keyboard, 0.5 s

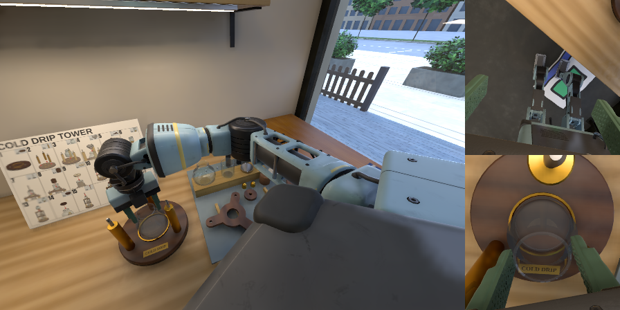R -260 443 290, 0 100 0, 77 0 64, 59. L -278 151 -62, 0 100 0, 64 0 77, 110. Base. Head -50 38. Camera 556, 0 62 79, 100 0 0

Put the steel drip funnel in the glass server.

R> r15 z9
